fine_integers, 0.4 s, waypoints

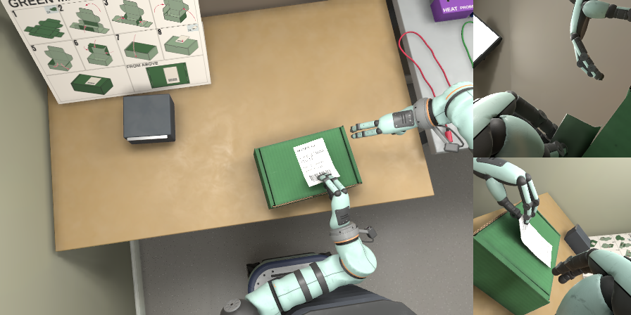R 542 -144 946, 7 14 -99, 6 99 14, 81, tips 13 -11 103, 18 89 104, 3 89 106. L 454 -14 922, 84 24 -49, -50 0 -86, 0, tips 13 -37 103, 17 -44 104, 2 -42 105. Base. Camera 358 208 1810, 20 -3 -98, -14 -99 0
54205,-14375,94647,982,30667,2126,8060,1260,-1069,10318,1787,8906,10399,317,8946,10556,45424,-1389,92202,-16291,14148,-6876,0,1268,-3670,10288,1707,-4399,10441,195,-4217,10465,0,0,0

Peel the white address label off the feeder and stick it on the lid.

53830,-7861,93350,836,29700,-975,8048,1269,-1002,10345,1777,8849,10406,320,8949,10555,45458,-1202,92242,-15808,14633,-6904,50,1480,-6002,9046,1596,-2484,9340,474,-3083,9770,17,5,-2
